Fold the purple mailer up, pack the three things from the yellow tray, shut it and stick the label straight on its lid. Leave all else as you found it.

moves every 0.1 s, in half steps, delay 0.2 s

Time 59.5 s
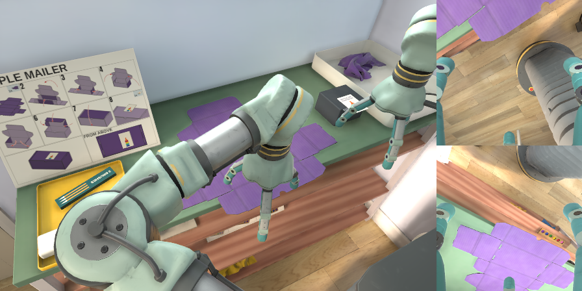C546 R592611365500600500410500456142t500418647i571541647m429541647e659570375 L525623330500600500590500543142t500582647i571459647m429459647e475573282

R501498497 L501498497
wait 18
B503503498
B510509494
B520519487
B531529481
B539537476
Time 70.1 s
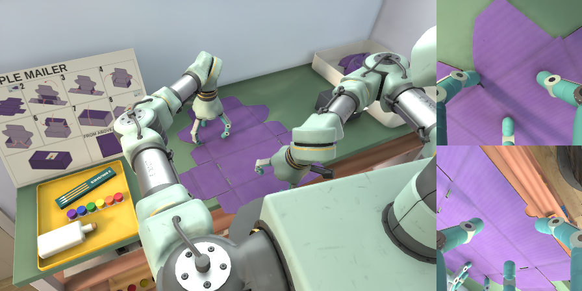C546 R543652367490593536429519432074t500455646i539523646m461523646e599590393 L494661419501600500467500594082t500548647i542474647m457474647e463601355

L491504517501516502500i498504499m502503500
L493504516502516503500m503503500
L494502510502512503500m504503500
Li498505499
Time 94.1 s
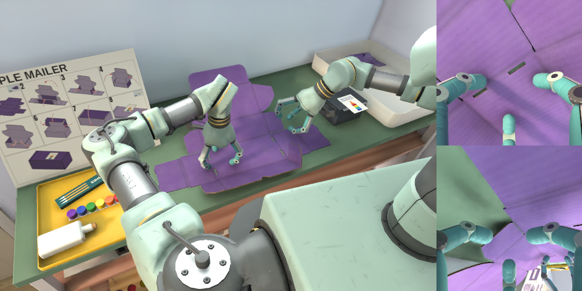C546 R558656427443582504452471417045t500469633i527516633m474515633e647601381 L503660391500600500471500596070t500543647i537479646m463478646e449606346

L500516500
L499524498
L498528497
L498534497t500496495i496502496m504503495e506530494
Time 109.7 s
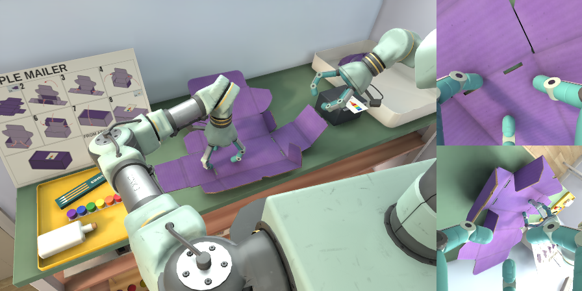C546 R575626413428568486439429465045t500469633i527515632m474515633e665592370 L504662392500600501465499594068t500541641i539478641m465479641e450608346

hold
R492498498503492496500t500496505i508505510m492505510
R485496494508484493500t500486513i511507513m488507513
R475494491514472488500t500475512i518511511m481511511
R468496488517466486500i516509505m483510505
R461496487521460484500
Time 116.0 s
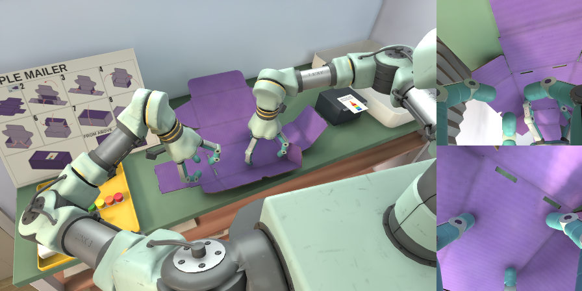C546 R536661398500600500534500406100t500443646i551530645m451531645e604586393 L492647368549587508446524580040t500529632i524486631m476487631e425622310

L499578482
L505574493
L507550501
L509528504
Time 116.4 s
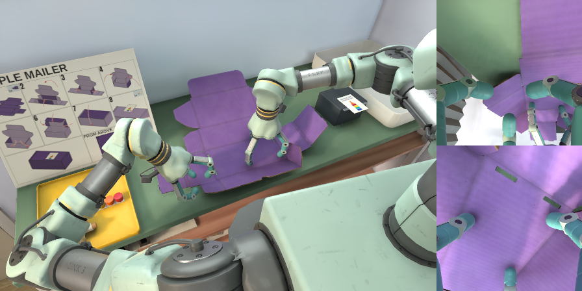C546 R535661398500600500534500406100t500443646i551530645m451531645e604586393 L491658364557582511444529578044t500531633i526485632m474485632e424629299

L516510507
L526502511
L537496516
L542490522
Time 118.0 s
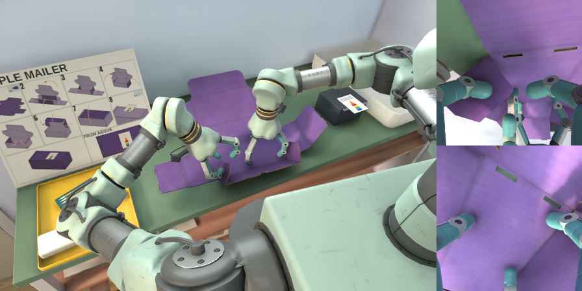C546 R535661398500600500534500406100t500443646i551530645m451531645e604586393 L510654381557582511444529578045t500531633i526484632m474485632e438631322

L521516497500500500500i499500500
hold
hold
L499500498
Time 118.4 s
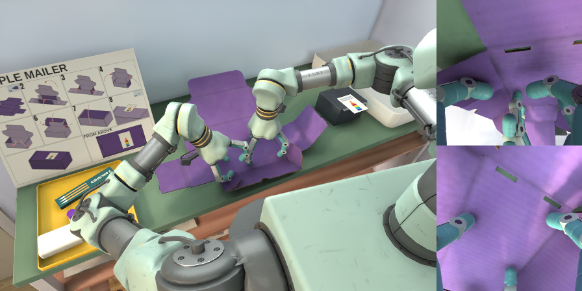C546 R535661398500600500534500406100t500443646i551530645m451531645e604586393 L515657380557582510444529578044t500531633i525485632m474485632e441634323

L488494486500494500500i501500500
L470488471500486500500m499499501
L446476452500476500500
L425470443500468500500i502500501
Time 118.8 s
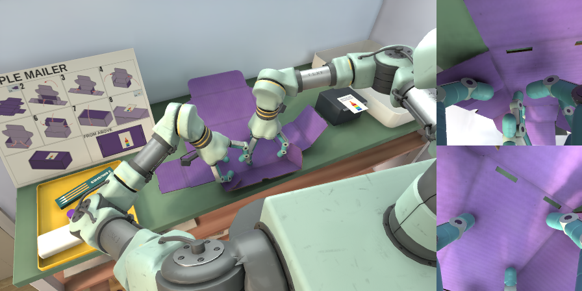C546 R535661398500600500534500406100t500443646i551530645m451531645e603586393 L513656379556582512442529576044t500531633i525485632m474485632e439634321

L406474454500464500500
L395482476500464500500
L395494508500464500500
L404502537498464501500
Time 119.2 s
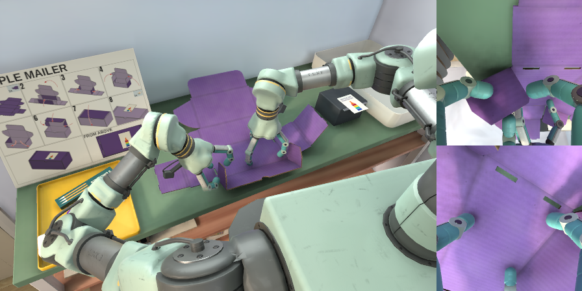C546 R535661398500600500534500406100t500443646i551530645m451531645e604586393 L499652371553582523429529564045t500531633i526485633m474484633e429632307

L424508569498466501500
L444512593498466501500
L461514606500468500500
L466516608501468502500
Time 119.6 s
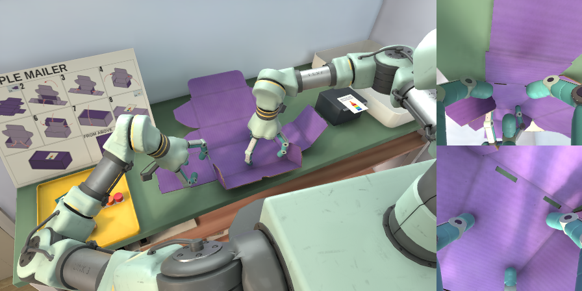C546 R535661398500600500534500406100t500443646i551530645m451531645e604586393 L484653380548582532417529548045t500531633i526485633m474484633e427631304

L473514595501472502500
L478510576501478502500
L488506548
hold
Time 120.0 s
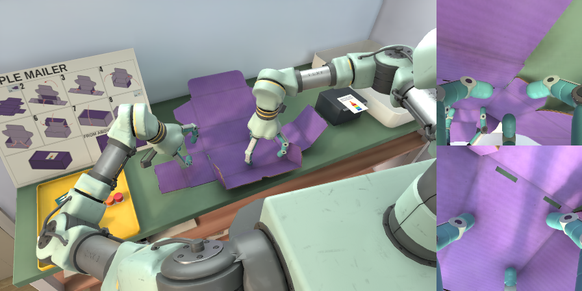C546 R535661398500600500534500406100t500443646i551530645m451531645e604586393 L479656395542582539411529535045t500531633i526485633m474484633e430631310

hold
hold
hold
hold
hold
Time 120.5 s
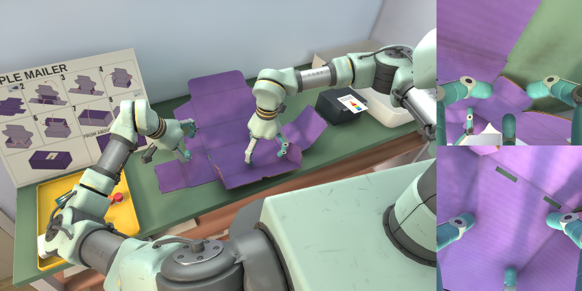C546 R535661398500600500534500406100t500443646i551530645m451531645e604586393 L478656400540582541410529532045t500531633i526485633m474484633e432631314

L501500502500498500500
hold
L502500503
L501500502
L501500502
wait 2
L500508509
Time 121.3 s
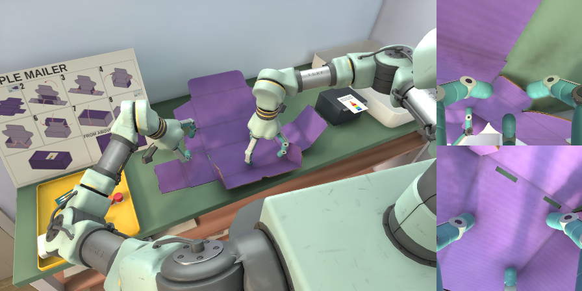C546 R535661398500600500534500406100t500443646i551530645m451531645e604586393 L478657400540582541409529531045t500531633i526485633m474484633e433632314

L500518516
L501526522
L501526522e519516514
L503520519
L507514512
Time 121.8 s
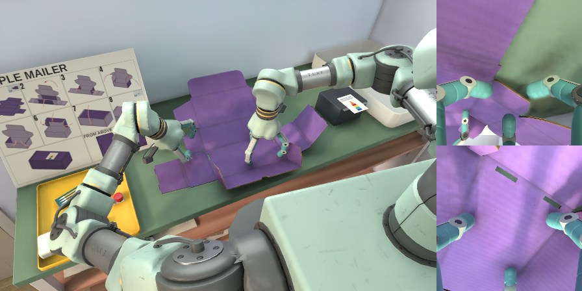C546 R535661398500600500534500406100t500443646i551530645m451531645e604586393 L478659402540582541410529531045t500531633i526485633m474484633e434632315

L515508510
L524504510
L537498514
L548490512i501499501
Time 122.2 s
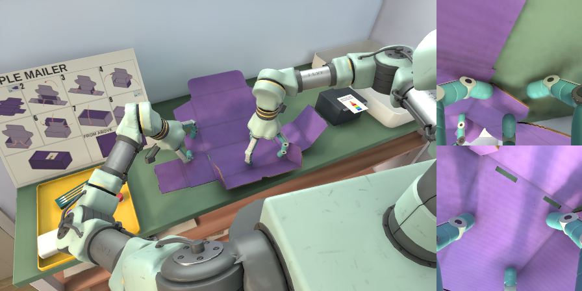C546 R535661398500600500534500406100t500443646i552530645m451530645e604586393 L479661404540582541410529531045t500531633i526485632m474484633e436634316

L547474502i501499502
L540460489i501499501
L538454479
L544460476t500499500
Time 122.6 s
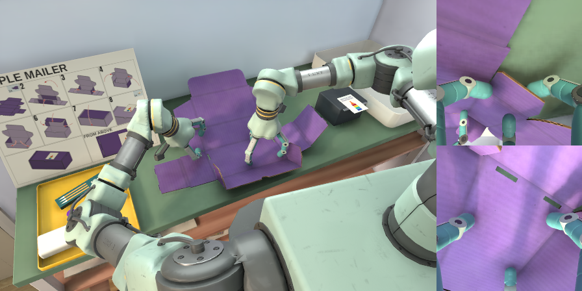C546 R535661398500600500534500406100t500443646i551530645m451531645e604586393 L486660406540582541409529531046t500531633i527485633m474484633e439635320

L554470482
L561478487
L566490495t500497499
L568504503
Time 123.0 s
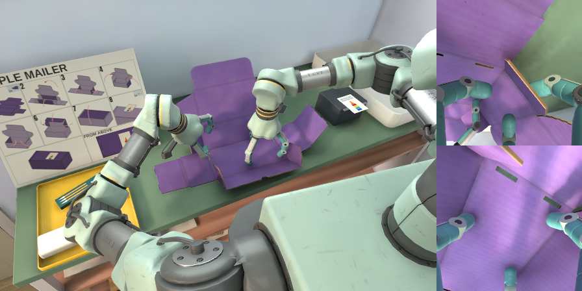C546 R535661398500600500534500406100t500443646i552530645m451531645e604586393 L494653402540582541409529531047t500532633i527484633m474484633e439633322

L565518514t500496499
L558528523i500502499
L541532528t500497500
L526530522
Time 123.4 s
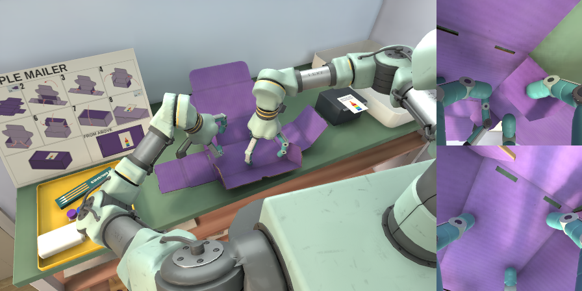C546 R535661398500600500534500406100t500443646i552530645m451530645e604586393 L504655403540582541409529531045t500529632i527484633m474484633e445635326

L512520514
hold
L502504503t500501500
L500500500e496494500
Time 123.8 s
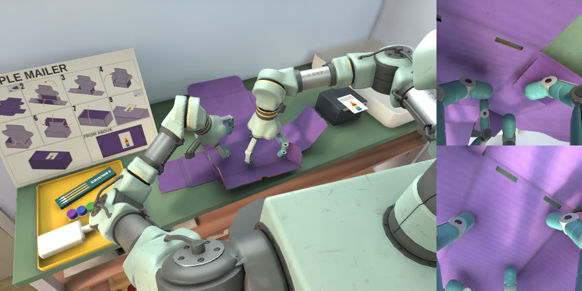C546 R535661398500600500534500406100t500443646i552530645m451530645e603586393 L507658406540582541409529531044t500528632i526485632m474484633e448637328

L491488491e479482496
L478476480t500502500
L458464466t500502501
L440460453t500502501
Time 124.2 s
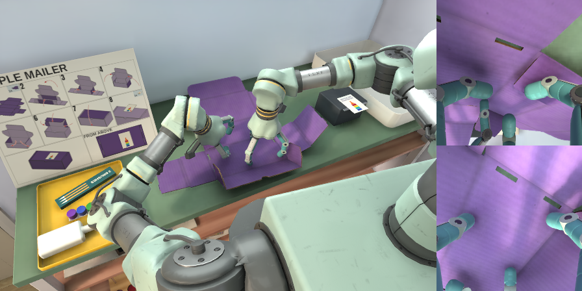C546 R535661398500600500534500406100t500443646i551530645m451530645e603586393 L506657405540582541409528531044t500529632i526485632m474484633e445635327

L424464450
L416472451
L410482454
L411486460499502498500
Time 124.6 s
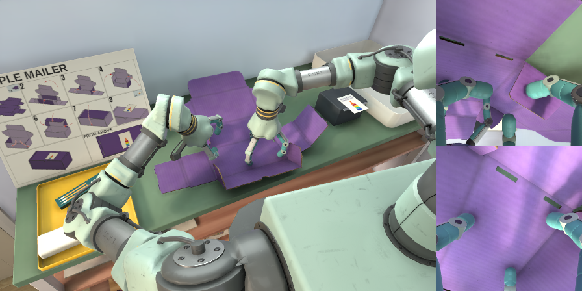C546 R535661398500600500534500406100t500443646i552530645m451530645e603586393 L494651397540582541409529531045t500531633i526485632m474484633e436631319

L434488472503512494500
L463488486508522486500
L486488496512530480500
L496486500515532478500
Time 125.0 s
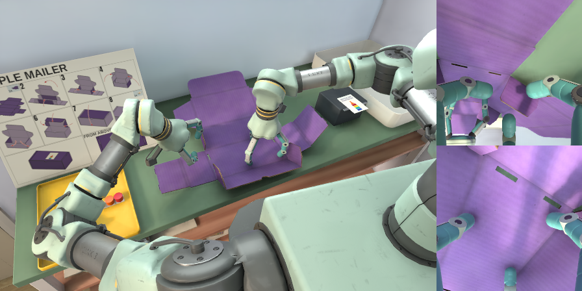C546 R535661398500600500534500406100t500443646i552530645m451530645e604586393 L482649392545580540412531536045t500531633i526485632m474484633e428629310

L497486499515532478500
L497484499515532478500
L497486499514532476500
L497486499515532478500
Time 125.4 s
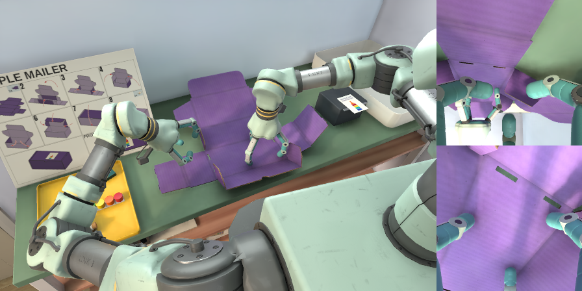C546 R535661398500600500534500406100t500443646i552530645m451530645e604586393 L482647391561570537425537554045t500531633i526485632m474484633e428630307

L497488499513528482500
L499490498510522485500
L500492500506514490500
hold
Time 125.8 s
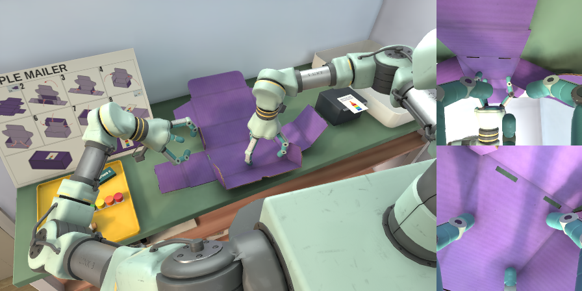C546 R535661398500600500534500406100t500443646i552530645m451530645e604586393 L482644391575559530440541569045t500531633i526485632m474484633e428631307

hold
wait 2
Lt500503502i503498503m497499502
Lt500520508i519489510m481490509
Lt500550507i545474509m456475508
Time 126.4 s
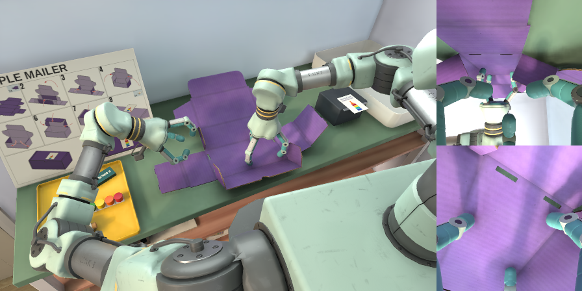C546 R535661398500600500534500406100t500443646i552530645m451530645e604586393 L482644391577557529443541571046t500531633i526485632m473484633e429631307

Lt500563496i559466496m441466496
Lt500554486i549471486m451471486
Li527484485m472484485
Lt500512492
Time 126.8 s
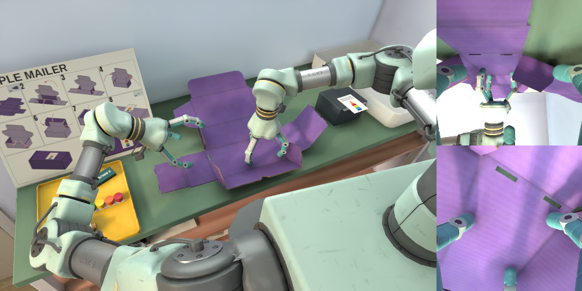C546 R535661398500600500534500406100t500443646i552530645m451530645e604586393 L482644391577557529443541571142t500589638i578455641m422455641e429631307

Lt500504497
hold
L505498502499504498500
L514496504499510494500
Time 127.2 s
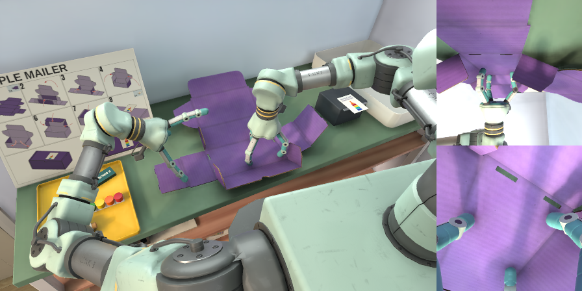C546 R535661398500600500534500406100t500443646i552530645m451530645e604586393 L482644391577557529443541571142t500608627i594445629m405445629e429631307

L523496508495518487500
L532502512492524482500
L539514517488528482500
L547532522485530485500
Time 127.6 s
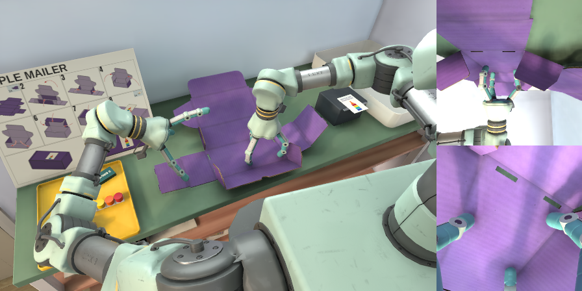C546 R535661398500600500534500406100t500443646i552530645m451530645e604586393 L484644391581554523449545574142t500609627i594445629m405445629e430631310

L556538526489532492500
L565530526495534496500
L564514513507530501500
L551502490518518504500
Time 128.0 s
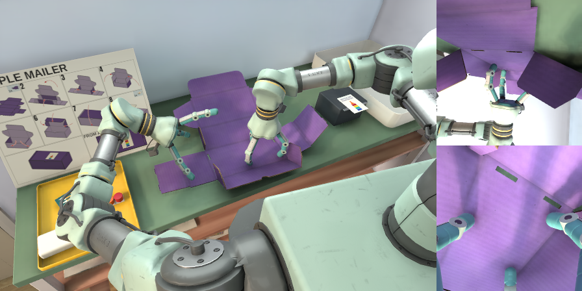C546 R535661398500600500534500406100t500443646i552530645m451531645e604586393 L493649395588548502469554579142t500609627i594445629m405445629e438629324

L535496469524502507500
L527494458526492506500
L529494457525486504500
L531496460523484505500e494550435
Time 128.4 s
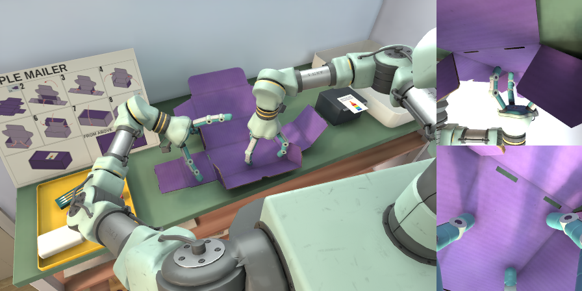C546 R535661398500600500534500406100t500443646i552530645m451530645e604586393 L500649392586550502472543586142t500609627i594445630m405445629e438632322

L532498466520480503500e500550438
L532500475515478503500
L532500487512474500500
L530500500506472499500
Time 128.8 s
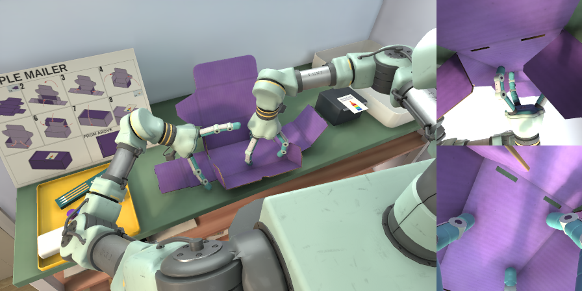C546 R535661398500600500534500406100t500443646i552530645m451530645e604586393 L504649387584551516464532587142t500609627i594445629m405445629e437638314

L527500508503472496500
L523500512501474497500i502500499
L517500511498482497500
L510498510493488495500
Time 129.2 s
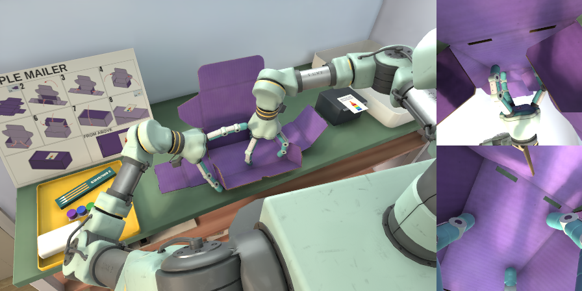C546 R535661398500600500534500406100t500443646i552530645m451531645e604586393 L508649387581550532450528582142t500609627i594445629m405445629e439644307

L507494512487494493500i499500501
L504490516482496492500
L505488518479496491500i496499503
L505488518479496491500i494499503
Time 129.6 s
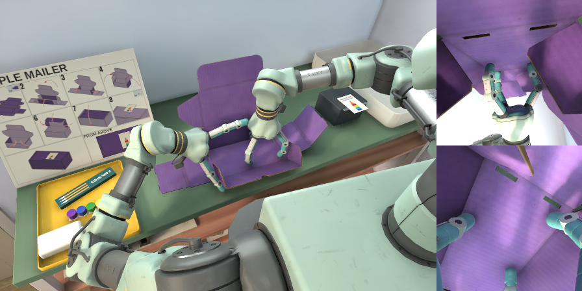C546 R535661398500600500534500406100t500443646i552530645m451531645e604586393 L509648389579550534446532578142t500609627i600446626m405445629e440645307

L506488515483496491500i495498503m509505506
L506486510m512506508
L508486507494496497500m511506508
Lm510506508
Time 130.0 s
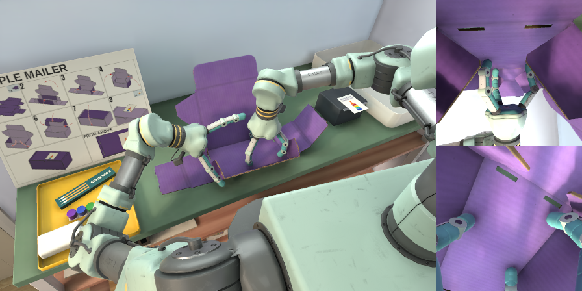C546 R535661398500600500534500406100t500443646i552530645m452531645e604586393 L508647391581550530447542574142t500609627i600448626m412449634e441643312

Lm510506508
Lm510506507
Lt500495504i489500508m505503502
hold
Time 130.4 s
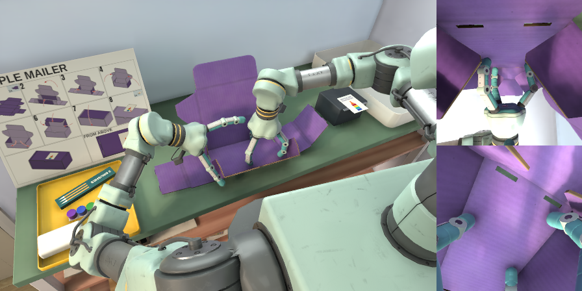C546 R535661398500600500534500406100t500444646i552530645m452531645e604586393 L508646391581550530447542574142t500609627i601449626m422455642e441643312

hold
Lt500497502
L508490502
hold
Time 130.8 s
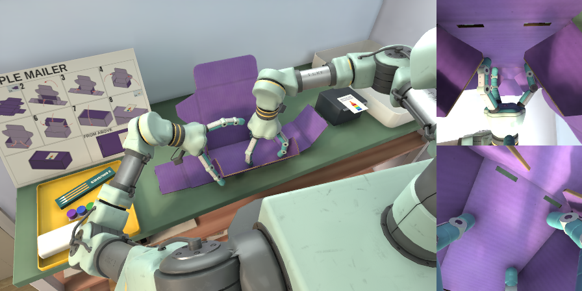C546 R535661398500600500534500406100t500444646i552530645m452531645e604586393 L508646391581550530447542573142t500607629i600450627m426457643e441643312

L506490503
L506490503
L506488503
L505488502
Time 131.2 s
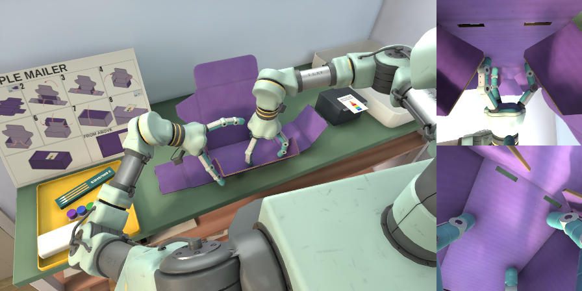C546 R535661398500600500534500406100t500444646i552530645m452531645e604586393 L508646391581550530447542573142t500607629i599450628m426457643e440643312

hold
L504488503
hold
L504488503i491497505
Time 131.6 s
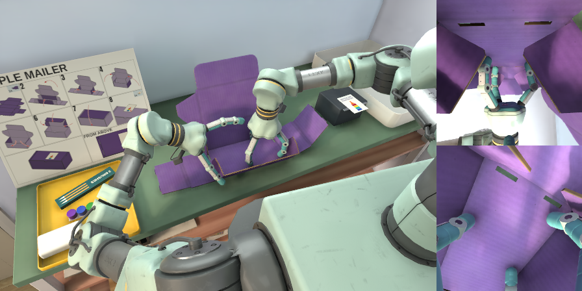C546 R535661398500600500534500406100t500444646i552530645m452531645e604586393 L508646391581550530447542573142t500606629i599450628m426457643e440642312

L504488503
L504488503
L504488503
L502488503i493497504
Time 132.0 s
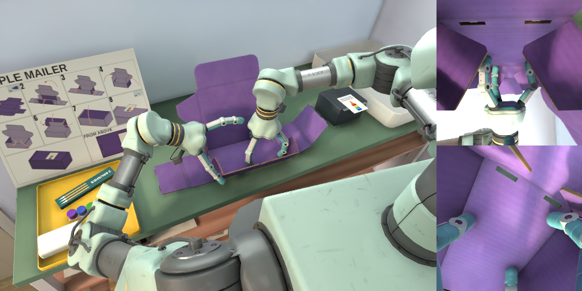C546 R535661398500600500534500406100t500444646i552530645m452531645e604586393 L508645391581550530447542573142t500606629i598451629m426457643e440642312

L501488502
hold
hold
hold
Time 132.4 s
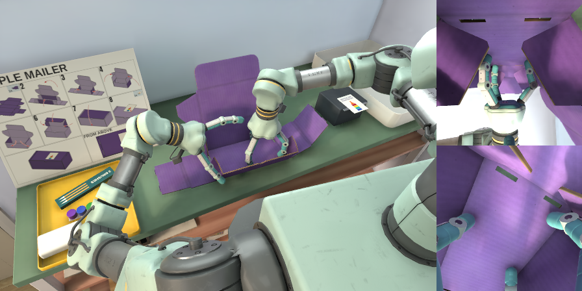C546 R535661398500600500534500406100t500443646i552530645m452531645e604586393 L507645391581550530447543573142t500606629i597450629m426457643e440642311

hold
hold
hold
Li494498504
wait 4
Li494499503
hold
Li495499503
hold
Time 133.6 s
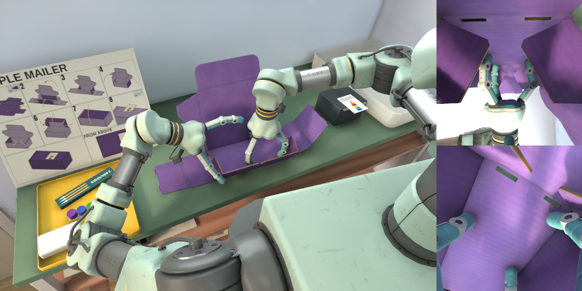C546 R535661398500600500535500406100t500444646i552530645m452531645e604586393 L507644391581550530447543573142t500606629i597449629m426457643e440642311

Lt500498502
Lt500492507i489503507m505503504
hold
Lm505503503
Lt499494503i491501505m504502501
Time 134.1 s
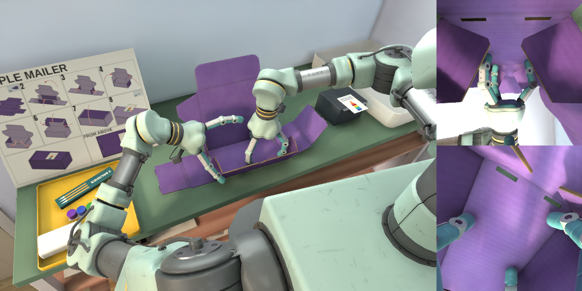C546 R535661398500600500534500406100t500444646i552530645m452531645e604586393 L507644391581550530446543573142t500603632i595451631m427458645e439642311

Lt499494503i491502505m504502501
Lt499494504i491502506m504502502
Lt499494504i490502506m504502502
Lt499490506i486505508m508505503
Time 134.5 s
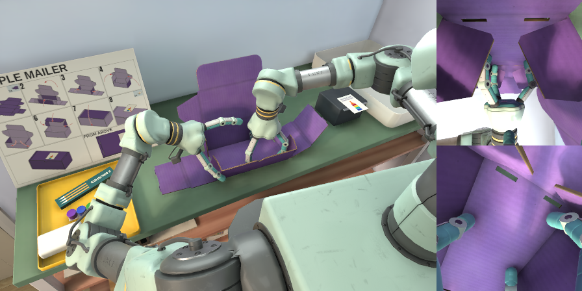C546 R535661398500600500534500406100t500443646i552530645m452531645e604586393 L507644391581550530446543573142t500599634i591453633m433461647e439642311

Lt499489506i485506509m508505503
Lt499489506i483507509m508505502
Lt499490506i483507510m508504502
Lt499490506i482507510m507504502
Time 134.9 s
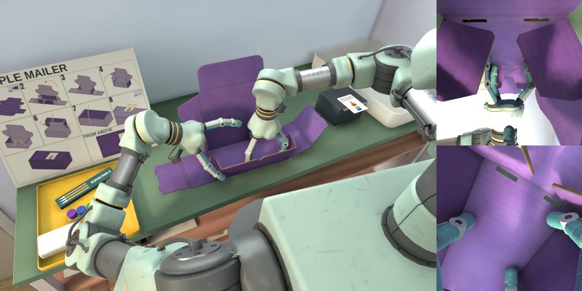C546 R535661398500600500534500406100t500443646i552530645m452531645e604586393 L506644391580551531446542572142t500595637i588455635m441466650e439641311

Lt499489506i481508510m507504502
Lt499488505i479509510m508505501
Lt499486506i477510511m510506500
Lt499485506i475511511m510506498
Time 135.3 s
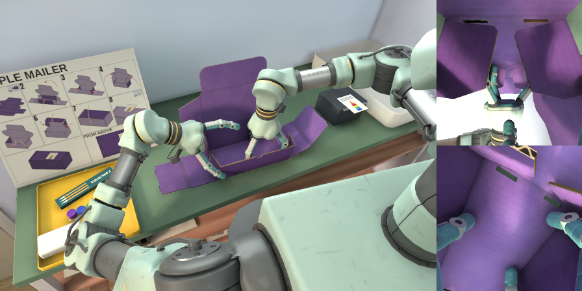C546 R535661398500600500534500406100t500443646i552530645m452531645e604586393 L506644390580551531445542572142t500591640i585457638m448470652e439641311

Lt499481507i471513511m512507496
Lt499477507i472514509m511506495
Lt499482506i481510506m501500497
Lt499487505i487508505m491495499
